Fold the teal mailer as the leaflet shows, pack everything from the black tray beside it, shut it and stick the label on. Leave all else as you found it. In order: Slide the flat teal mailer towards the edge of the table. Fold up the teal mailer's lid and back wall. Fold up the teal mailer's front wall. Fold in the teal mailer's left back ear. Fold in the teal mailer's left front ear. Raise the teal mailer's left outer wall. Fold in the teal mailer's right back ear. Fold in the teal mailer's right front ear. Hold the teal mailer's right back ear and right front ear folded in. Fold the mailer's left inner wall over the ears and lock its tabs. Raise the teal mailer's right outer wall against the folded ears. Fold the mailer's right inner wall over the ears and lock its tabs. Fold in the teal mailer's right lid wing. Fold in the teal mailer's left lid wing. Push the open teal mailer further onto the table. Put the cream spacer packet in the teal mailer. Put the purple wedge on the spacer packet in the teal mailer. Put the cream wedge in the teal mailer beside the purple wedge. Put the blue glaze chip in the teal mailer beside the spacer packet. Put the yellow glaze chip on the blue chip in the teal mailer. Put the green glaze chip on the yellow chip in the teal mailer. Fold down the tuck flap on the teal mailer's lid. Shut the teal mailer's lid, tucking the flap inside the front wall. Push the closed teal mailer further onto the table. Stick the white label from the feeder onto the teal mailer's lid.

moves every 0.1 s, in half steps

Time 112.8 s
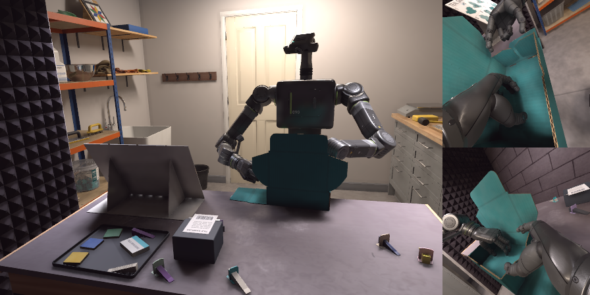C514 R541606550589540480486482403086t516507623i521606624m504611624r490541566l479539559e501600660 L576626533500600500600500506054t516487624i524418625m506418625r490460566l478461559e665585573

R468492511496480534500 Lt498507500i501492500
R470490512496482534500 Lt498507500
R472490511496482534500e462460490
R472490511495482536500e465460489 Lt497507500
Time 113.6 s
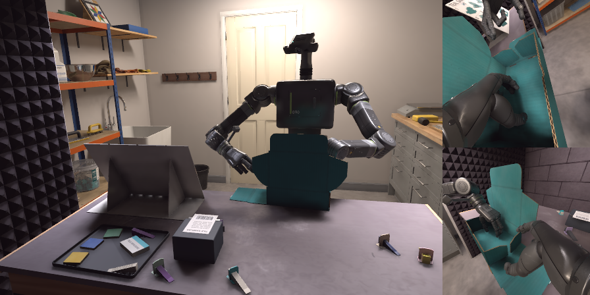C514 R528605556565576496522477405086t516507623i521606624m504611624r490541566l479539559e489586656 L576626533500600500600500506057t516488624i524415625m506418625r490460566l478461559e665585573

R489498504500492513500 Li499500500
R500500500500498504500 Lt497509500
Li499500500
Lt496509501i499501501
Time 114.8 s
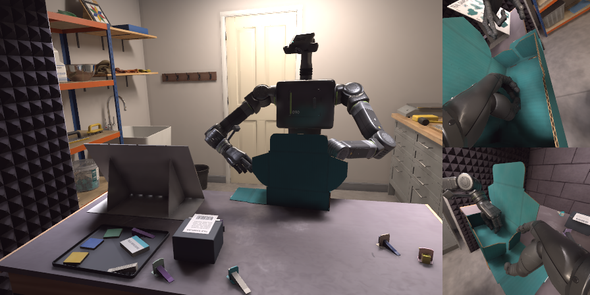C514 R527605556562578497524478405086t516507623i521606624m504611624r490541566l479539559e488585656 L575626533498600500600502506008t517453616i523425624m506435621r490460563l479461557e665586573

Lt498537509i501492501m500482505r500500502l500500502
Li501490501
Lt499522502i500490501m500492501r500500501l500500501
Lt498523501i500491500m500494500r500500501
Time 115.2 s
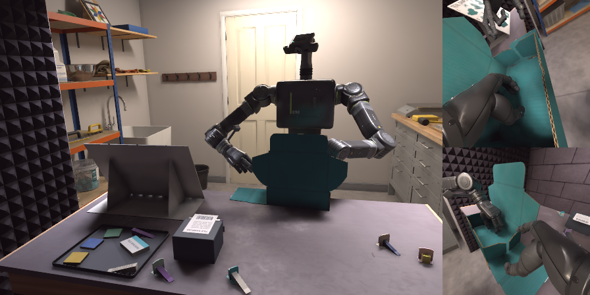C514 R527605556562579497524478405086t516507623i521606624m504611624r490541566l479539559e488585656 L576626533498600500600502506041t516475623i524419625m506420625r490460565l479461559e665586573

L501500498500500500500t498526501i500493500m501494500
Lt498524501i500493500
Lt498520500i500498500
Li500503500m500501500
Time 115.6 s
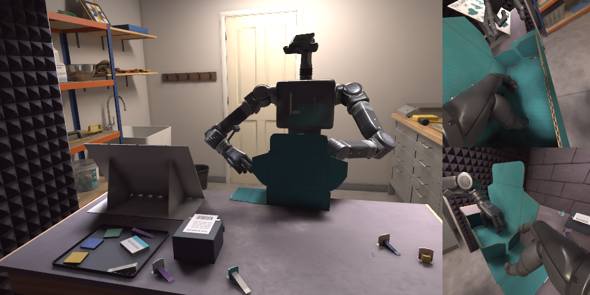C514 R527605556562578498524478405086t516507623i521606624m504611624r490541566l479539559e488585656 L575626532498600500600502506070t515499624i524413625m507415625r490460566l479461559e665586573

Lt499505499i500505500m499502500
Lt500501500
Lt500497501
R504494502 L509510505t500495501m500501501
R503488504497500501500 L514522507501500498500t501493501
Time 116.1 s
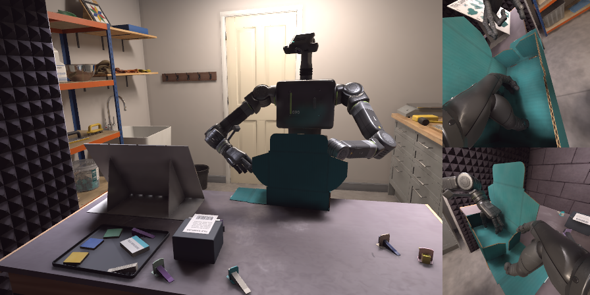C514 R527605556562578498524478405086t516507623i521606624m504611624r490541566l479539559e488585656 L575626533498600500600502506069t514500624i524417625m506417625r490460566l479461559e665586573

R503488504496500503500 L516528508502500496500t501491500
Lt502490500
Lt502489500m501503500
L511528505t503488501
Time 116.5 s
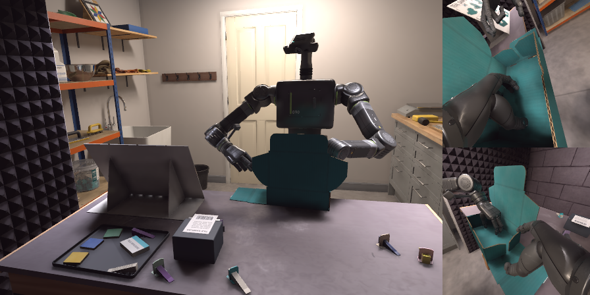C514 R527603557561579496524477406086t516507623i521606624m504611624r490541566l479539559e487584656 L576626533499600499600501506068t513497624i524416625m506414625r490460566l479461559e666586573

Lt503487501m501505500
R501502498498498504500t499488501i502493501m502487502 Lt503486500m501506500
R495508493497492514500t499484501i502498501m502493502 Lt504485500i499503500
R490516488498486526500t499484500i502502500m502498502 Lt504484500i499504500m500506500
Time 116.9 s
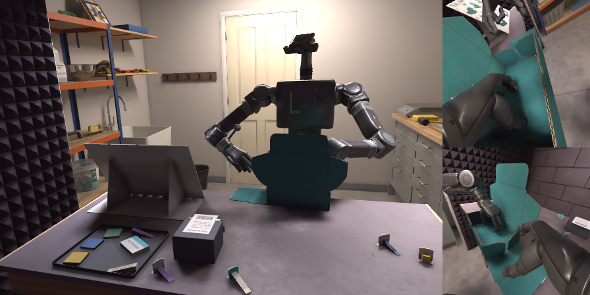C514 R527605556556582497529477407094t515494624i523603625m506603625r490541566l479539559e487584656 L576626533499600499600501506065t513495624i524414625m507416625r490460566l479461559e666586573

R486520484497484532500t500491498m500503500 Lt504483500
R487522482497484532500t500496499m500502500 Lt505483500i500505500
R488522483497484532500 Lt505482500i500506500
R488522485497482532500 Lt505482500m500503501
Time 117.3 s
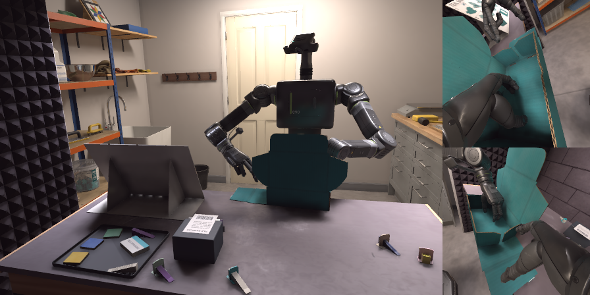C514 R524609554540592501541482411096t515488623i524606624m506606626r490541566l479539559e488582650 L577626533500600499600500506061t514493624i524415625m507418625r490460566l479461559e666585573

R488524485495482533500 Lt505482499i500506500
R486524484495484533500 Lt505482499i500506500m500502501
R488524485496484534500 Lm499501501
R487524487497484532500
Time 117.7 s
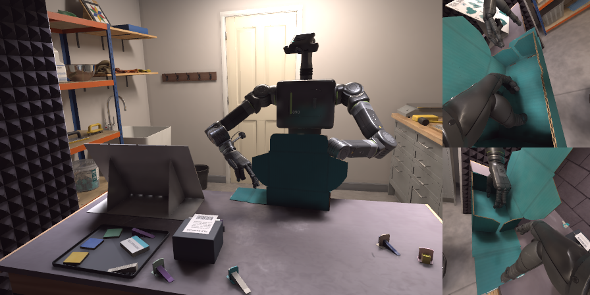C514 R520614551519598501554491417096t515488623i524606624m506606626r490541566l479539559e488580645 L577626533500600499600500506056t515489624i524419625m507418625r490460566l479461559e666585573

R487524487497482532500
R496524491496486530500 Li500501501
R521522506497496519500 Li500500501m500500501
R546518519499508506500 Li500499500
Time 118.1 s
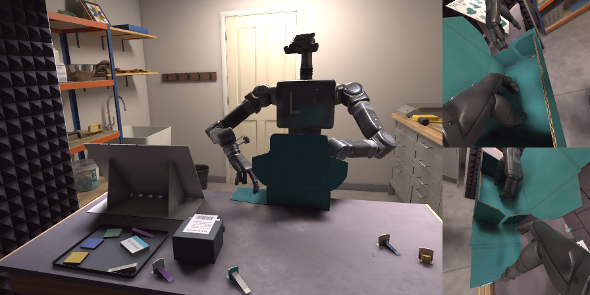C514 R520619551500600500562500421096t515488623i524606624m506606626r490541566l479539559e489579642 L577626533499600499600501506052t516487624i524421626m506418626r490460566l479461559e666585573

R562514524500514500500 Lt504488499i500498500
R565510517500516500500 Li499497500
R567508505500516500500 Lt504489499m499500500
R567508491500514500500 Lt504490500i499497500
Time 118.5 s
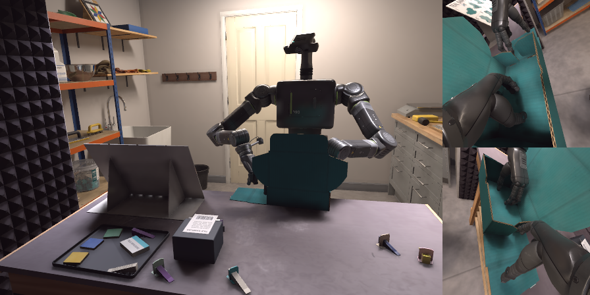C514 R533621553499600500553500415096t515488623i524605624m506606626r490541566l479539559e491583645 L577626533499600499600501506052t515486624i523420626m506418625r490460566l479461559e666586573

R564508474501514498500 Lt504491500i500497500
R557508462501512498500 Lt504492500i500496500
R542508447500508500500 Lt504493500m500500501
R530508446500504500500
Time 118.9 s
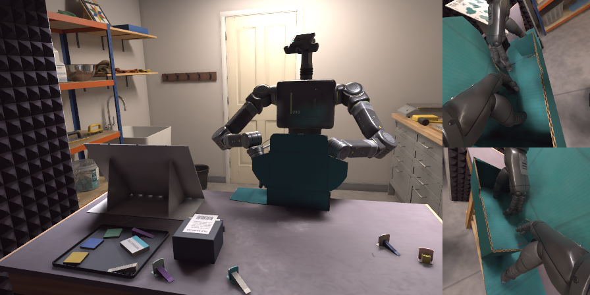C514 R543623546500600500547500412096t515488623i524605624m506605626r490541566l479539559e497587637 L577626533500600499600500506053t515486624i523419625m506417625r490460566l479461559e666585573

R516504463m500501499 Lt504494500i500495500
R498502495 Lt503495500
R473498536499498502500m500503499 Li501498500
R449498562500496500500 Lt503496500i501500500m500499500
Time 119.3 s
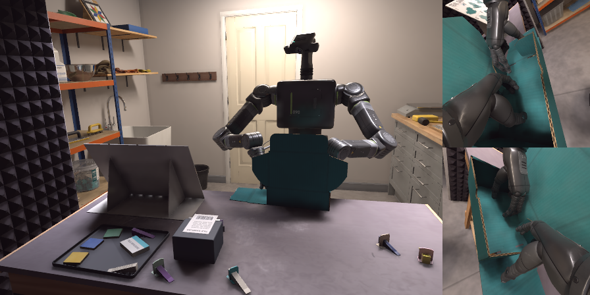C514 R542623547499600500547500412096t515488623i524605624m507606625r490541566l479539559e498587636 L577626533500600499600500506055t516486624i524415625m506418625r490460566l479461559e666585573

R425494561500498500500m500502500 Lt503496500i500502500m500498500
R420492552498504499500m500501500 Lt503497500
R443492554498512499500m500499500 Li500503500
R476496571496516498500 Li500503500m500497501
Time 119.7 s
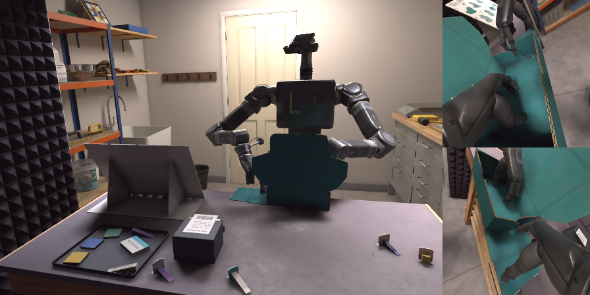C514 R529622559500600498543499410096t515488623i524605624m507607625r490541566l479539559e489584650 L576626533500600500600500506056t515488624i524416625m506418625r490460566l479461559e666585573

R505498588495520497500 Lt503497501
R525498580495518497500 Li500503500
R543498526501506498500
R555498472508492502500 Lt503498501m500496501
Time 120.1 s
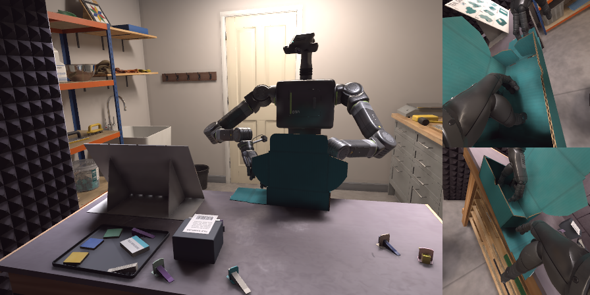C514 R533622571501600495535495407096t515488623i524605624m507606625r490541566l479539559e486584663 L577626533500600499600500506055t515487625i524417625m506418625r490460566l479461559e666585573

R565502450510484503500 Li500503500
R571504462505478503500 Lt503499500
R572510491502472501500 Li499502500
R564510510500472500500 Lt503499500i499501500
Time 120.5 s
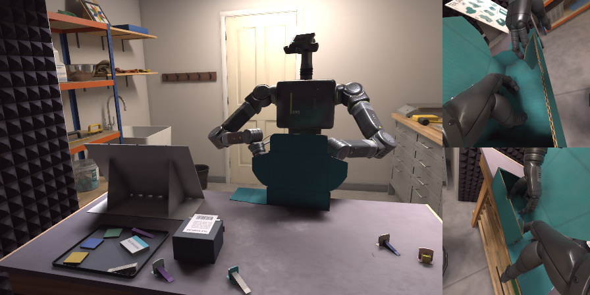C514 R547623565500600500550500413096t515488623i523605624m507606625r490541566l479539559e492588650 L576626533500600500600500506055t515488624i524418625m506418625r490460566l479461559e665585573

R540506514500480500500
R507502504500496500500 Lt503500500
R466500492500514500500i501501500 Lm500495501
R430498492498524499500 Li499500500
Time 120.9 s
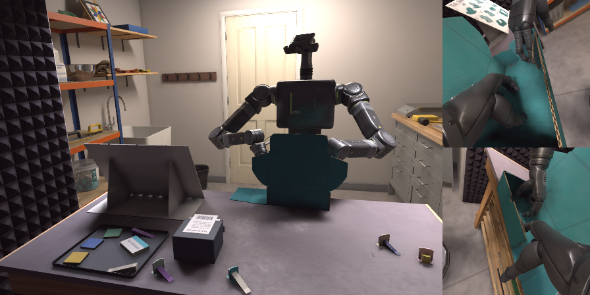C514 R548623565500600500552500414096t515488623i524606624m507606625r490541566l479539559e493588649 L576626533499600499600501506055t515488624i524418625m506418625r490460566l479461559e666585573

R406496513496526498500e459470560 Lt503500501
R413496544491520495500
R449498579485516495500 Li500500501
R487504601479512492500 Lt503501501
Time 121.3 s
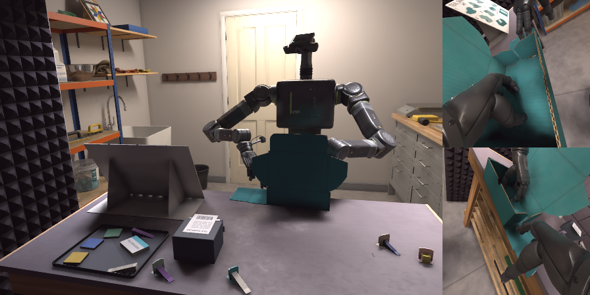C514 R533623575503600492537491408096t515488623i524606624m507606625r490541566l479539559e485582666 L576626533500600499600500506056t515489624i523419625m506417625r490460566l479461559e666585573

R512510609475512492500 Li500499500
R520522598475514492500 Li501498500
R526546573479520494500 Lt503501501i501498500
R525570548480528495500 Lt503502501i501498500m501497501
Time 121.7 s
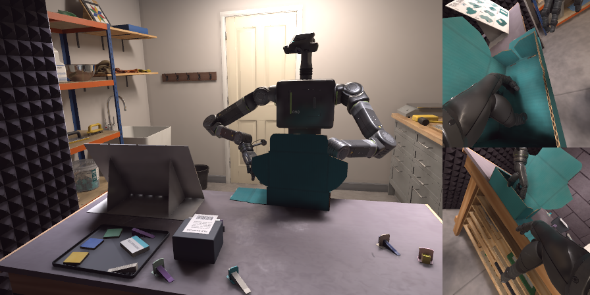C514 R536627591506597477528476407096t515488623i524606624m507606625r490541566l479539559e484578690 L576626533500600499600500506056t515488624i524418626m506415625r490460566l479461559e666585573

R523582534482532495500 Lm501498501
R517576529484530496500 Li500498500
R511548519491520500500
R504520506 Lt502503500i499500500
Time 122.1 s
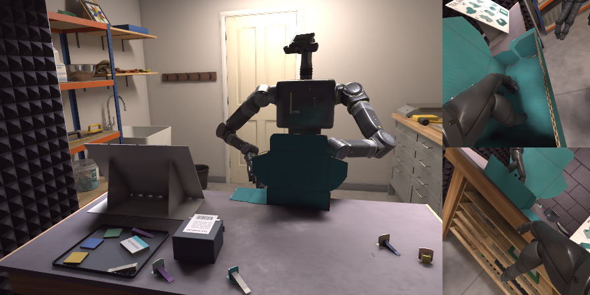C514 R539641597503594466509466407096t515488623i524606624m507606625r490541566l479539559e501592706 L576626533500600499600500506057t515488625i524416626m506415626r490460566l479461559e665585573

Li500501500m501499501
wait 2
Lt502503500m500499501
hold
Ri499500500r500499502
